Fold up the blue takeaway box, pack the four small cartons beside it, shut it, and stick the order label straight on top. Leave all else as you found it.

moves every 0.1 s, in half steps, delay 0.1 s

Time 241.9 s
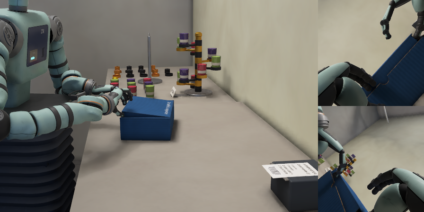C514 R469580595539564566533423555050t513508604i518571606m503570605e392568505 L461588629558581491420559513036t513485605i518437606m503436606e395590704

hold
hold
L500498500500498497500
L503500500500494494500
R497496500 L504504502500492494500
R497496500500498500500 L506508500499492493500
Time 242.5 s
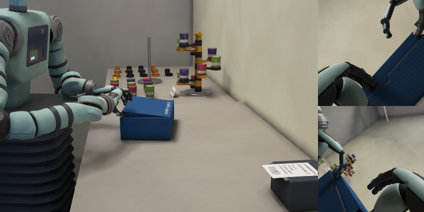C514 R469580595539564566533423555050t513508604i518571606m503570605e392568505 L462589629560580493421560511036t513485605i518437606m503436606e394591703

L504510499498494494500
R500496500 L503512500
R503496503500498500500 L501508502
R504498507 L501508502
R505498509 Lm501501500
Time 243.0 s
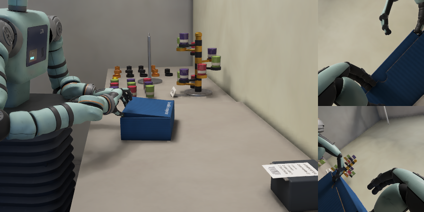C514 R469580595538564566532423556050t513508604i518571606m503570605e393568505 L462591629563577494423564508037t513485605i518437606m503435605e393591702

R504496507 Lm501502500
Lm501503500
Lm501504500
hold
Li499501499m501505500
Rt499502501
R503496503
R503492503 Lm500506499
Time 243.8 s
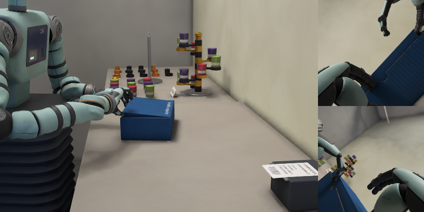C514 R470580596538564567532424556052t513507605i518571606m503570605e394568505 L462591629564577494424564508037t513485605i517437605m504434605e393591702

R503484503
R503478503t500504500
R503474503t500506500 Li501500501m501507500
R504476502 Lm501507500
R503478503
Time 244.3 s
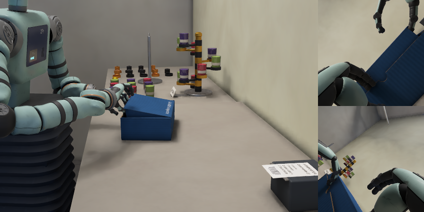C514 R471576596538564566532424556052t512506605i518571606m503570605e397565503 L463591629564577494423564508037t513485605i518436605m503435605e393591702

R503484503t501506500 Lm500508499
Rt501506499
hold
Rt501506499
Li499500499m501509499
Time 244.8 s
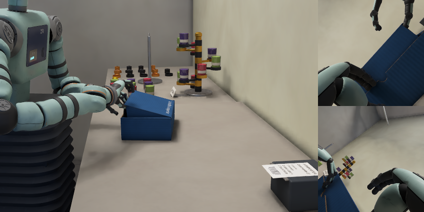C514 R471573596538564566532424556051t512507604i518571606m503570605e399562502 L463591629564577494423564508037t513485605i518436606m503435605e393591702

R500496503t502506500
R500492503
R501488504
R505480503 Lm501510499
R508470504 L501506502500500503500
R511464504 Li501500501
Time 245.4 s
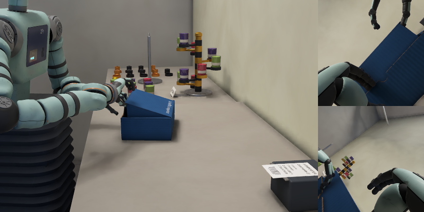C514 R472571596538564566532424556050t512508604i518571606m503570605e400560501 L463591629564577494424564508037t513485605i517437605m503435605e393591702

R513464503 Lm500510498
R515464503
R518464503
R520466502t502506501
R520468502 Lm501510498
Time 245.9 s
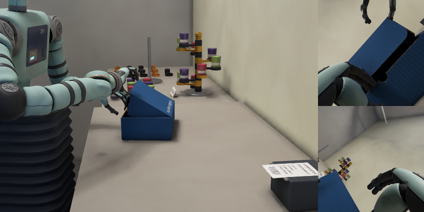C514 R476562596538565566532424556050t513508604i518571606m503570605e407551498 L463591629564577494424564508037t513485605i518436606m503436606e393591702

R517474504e514494504
R514482504e509500505
R508490504
Rt501504500 Lm501511498
hold
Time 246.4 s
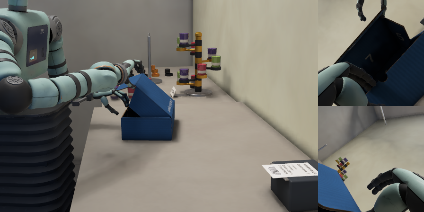C514 R480557596538565566532424556048t513510605i518571606m503570605e410547498 L463591629564577494424564508036t513485605i518436606m504436605e393591702

R498496504t501502500
Rt500502499
Rt501502499
Rt501502499 Lm500511497
R496498495t501501500
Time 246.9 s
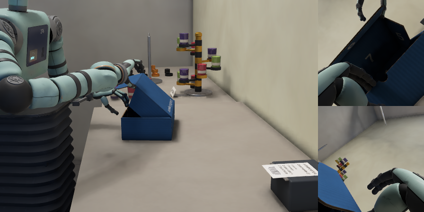C514 R480557596538564567532423556049t513509605i518571606m503570605e410547498 L463591629564577494424564508036t513485605i518436606m504436605e393591702

R491500486t501501500
R483504470
R470510452t500498500
R460522443500504500500t499498500
R451538442500510500500 Li499500499
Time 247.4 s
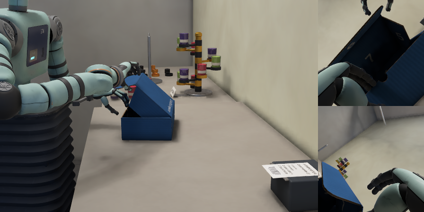C514 R476558589538564567532423556048t513510604i518571606m503570605e401551496 L463591629564577494424564508036t513485605i518437606m504436605e393591702

R446554454498516501500
R443570469497522503500 Lm500512498
R441578489496526501500 L498506501
R441578508496526501500
R455566533497526503500
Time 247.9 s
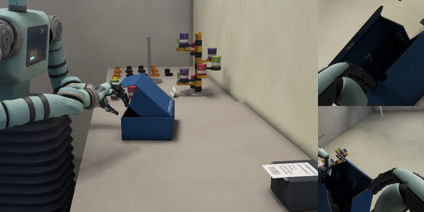C514 R464572578546566560540424552050t513509604i518571606m503570605e376558495 L463591629564577494424564508036t513485605i517437605m503436605e393591702

R473552552497524505500
R495536559495524507500 Li501500501
R517524564494524508500 Lm500513497
R533516561491522511500
R544512549490520513500
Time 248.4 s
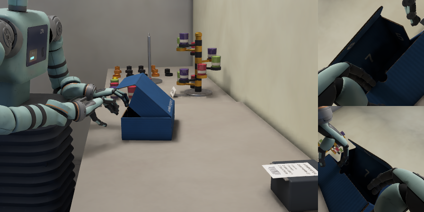C514 R457587589557569545554427542050t513509604i518571606m503570605e386561498 L463591629564577494424564508037t513485605i518436605m503436605e393591702

R543514532487518522500
R534520519482514531500e580492527 Lm501513497
R522524510477508538500
R514526504475504542500
R508524504478502542500
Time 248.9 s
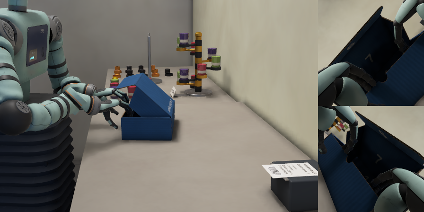C514 R467595598544586524576450542050t513509604i518571606m503570605e407563507 L463591629564577494424564508036t513485605i518437606m503436605e393591702

R505522503481502539500
R503520503483500533500
R501514502488500523500
R501504502493500514500
hold
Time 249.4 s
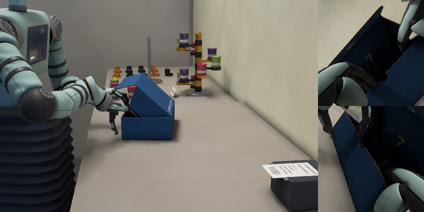C514 R468602598515599507587483547050t513509604i518571606m503570605e421557512 L463591629564577494424564508036t513485605i518437606m504436605e393591702

R498498501
hold
hold
R500500500
R500502500
R498506501
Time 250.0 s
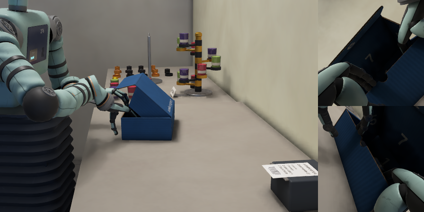C514 R468602598513599506587486547050t513509604i518571606m503570605e422557513 L463591629564577494424564508036t513485605i518437606m504436605e393591702

R498508501
R500506500 Lm500513497
R503502500
R507502499 Lm500513496
R512500498
